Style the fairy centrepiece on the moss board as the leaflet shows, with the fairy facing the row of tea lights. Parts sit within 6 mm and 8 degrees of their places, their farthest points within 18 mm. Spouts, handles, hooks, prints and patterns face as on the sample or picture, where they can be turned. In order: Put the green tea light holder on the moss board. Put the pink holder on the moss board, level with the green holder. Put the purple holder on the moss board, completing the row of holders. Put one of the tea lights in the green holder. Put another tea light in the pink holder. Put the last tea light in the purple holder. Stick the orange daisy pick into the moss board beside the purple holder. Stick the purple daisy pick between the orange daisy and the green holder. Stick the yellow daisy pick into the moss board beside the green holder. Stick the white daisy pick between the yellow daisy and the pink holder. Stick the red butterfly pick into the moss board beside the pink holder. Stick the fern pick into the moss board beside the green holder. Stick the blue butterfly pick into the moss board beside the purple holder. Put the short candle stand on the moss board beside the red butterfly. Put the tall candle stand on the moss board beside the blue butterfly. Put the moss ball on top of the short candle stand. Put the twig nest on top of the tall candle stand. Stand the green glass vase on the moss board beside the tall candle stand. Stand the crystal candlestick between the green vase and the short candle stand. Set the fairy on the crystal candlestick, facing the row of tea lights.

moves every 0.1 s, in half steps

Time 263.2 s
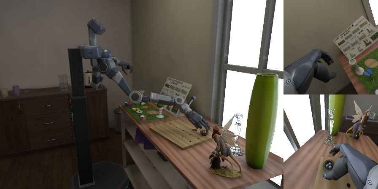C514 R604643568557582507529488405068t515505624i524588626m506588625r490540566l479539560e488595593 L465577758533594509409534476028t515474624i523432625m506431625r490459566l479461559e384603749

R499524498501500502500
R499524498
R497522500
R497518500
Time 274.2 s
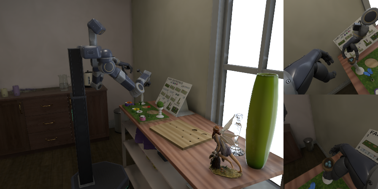C514 R499609748456582536551489586067t515505624i524587626m506588625r490541564l478540559e489592633 L465577758533594509409534476028t515474624i523432625m506431625r490459566l479461559e384603749

R530436440509508508500r500500502e514504455
R540440420511514512500e503518440
R544442412516520515500e490528437
R544444412519522518500
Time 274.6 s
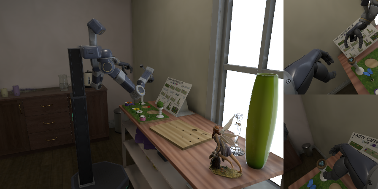C514 R508595733454575549561486578068t515505624i524587626m506588625r490541566l478539559e490595621 L465577758533594509409534476028t515474624i523432625m506431625r490459566l479461559e384603749

R545446414519522518500
R545446414519522518500
R542446413519524518500
R542446413518524517500
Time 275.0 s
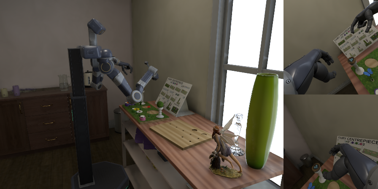C514 R518583715456560567576485564068t515505624i524587626m506588625r490541566l478539559e484601610 L465577758533594509409534476028t515474624i523432625m506431625r490459566l479461559e384603749

R542446413518522517500e485510464
R544446415519522518500
R544446415519522518500
R544446415519522518500
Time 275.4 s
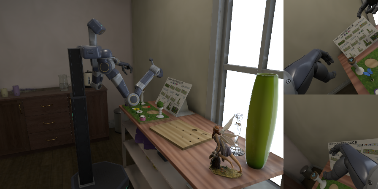C514 R528570697462544581588489547068t515505624i524587626m506588625r490541566l478539559e480604603 L465577758533594509409534476028t515474624i523432625m506431625r490459566l479461559e384603749

R542444416519522518500
R541446414518522517500
R541446414518522517500
R538450421514520515500
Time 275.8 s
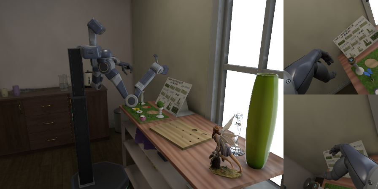C514 R538558678472527592595496530068t515505624i524587626m506588625r490541566l478539559e480604599 L465577758533594509409534476028t515474624i523432625m506431625r490459566l479461559e384603749

R532454433510514510500e516482475
R526464448506506505500
R520472460502502503500
R512482476501502502500
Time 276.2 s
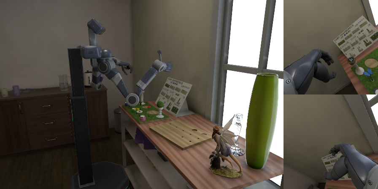C514 R545549666477521595597500523068t515505624i524587626m506588625r490541566l478539559e483600595 L465577758533594509409534476028t515474624i523432625m506431625r490459566l479461559e384603749

R503492490
hold
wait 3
R497500500
hold
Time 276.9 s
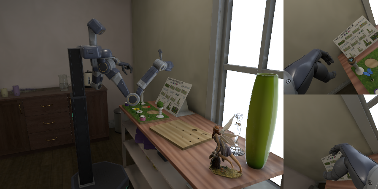C514 R546549665478520595597500523068t515505624i524587626m506588625r490541566l478539559e484599594 L465577758533594509409534476028t515474624i523432625m506431625r490459566l479461559e384603749

R496500501
hold
hold
hold
L512496493499500498500
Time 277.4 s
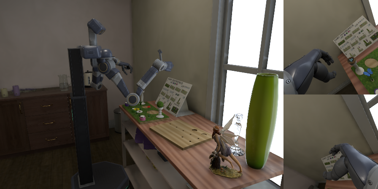C514 R546549665478520595597500523068t515505624i524587626m506588625r490541566l478539559e483600594 L465577758533594509409534476028t515474624i523432625m506431625r490459566l479461559e384603749

L530494487496500498500
L545492484488498497500
L554490482481496494500
L556488481476494491500
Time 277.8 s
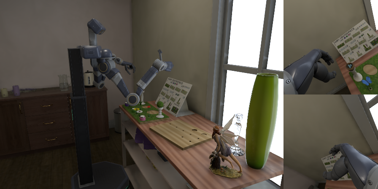C514 R546549665478520595597500523068t515505624i524587626m506588625r490541566l478539559e483600594 L475575755535594501410534472028t515474624i523432625m506431625r490459566l479461559e390601754

L553488480469494488500
L551490482468494487500
L551490482469494488500
L553490480469494488500
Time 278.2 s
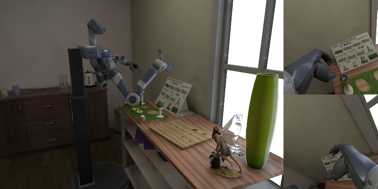C514 R546549665478520595597500523068t515505624i524587626m506588625r490541566l478539559e483600594 L488573750543588481415533460028t515474624i523432625m506431625r490459566l479461559e398601755

L553490480469494488500e528502497
L551492482469494488500
L551492482469494488500
L551492482466492488500
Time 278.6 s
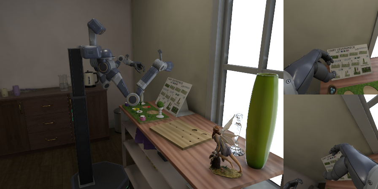C514 R546549665478520595597500523068t515505624i524587626m506588625r490541566l478539559e483600594 L500571745551577463419529449028t515474624i523432625m506431625r490459566l479461559e405602753

L551492482466492488500
L553492480469494488500
L553492480469494488500
L552492479469494488500
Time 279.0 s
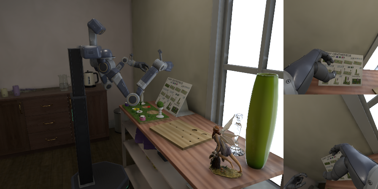C514 R546549665478520595597500523068t515505624i524587626m506588625r490541566l478539559e483600594 L513569741559561448424521438028t515474624i523432625m506431625r490459566l479461559e411603750

L550492480469494488500
L551492482469492488500
L553494480469492488500
L552494479468494487500e522502486
